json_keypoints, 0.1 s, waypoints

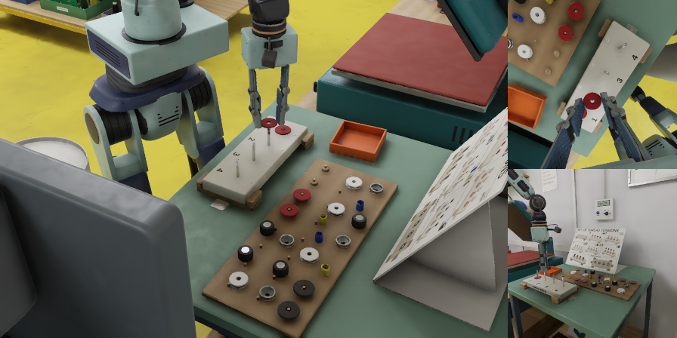R 410 30 113, 0 0 -100, -41 -91 0, 35. Base. Camera 1208 -640 771, -62 49 -61, 63 78 -1
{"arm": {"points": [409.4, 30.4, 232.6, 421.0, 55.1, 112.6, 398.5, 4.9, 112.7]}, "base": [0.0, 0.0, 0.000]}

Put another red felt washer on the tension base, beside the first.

{"arm": {"points": [407.0, 31.3, 219.1, 417.3, 53.6, 99.1, 397.2, 8.7, 99.1]}, "base": [0.6, -0.3, 0.000]}
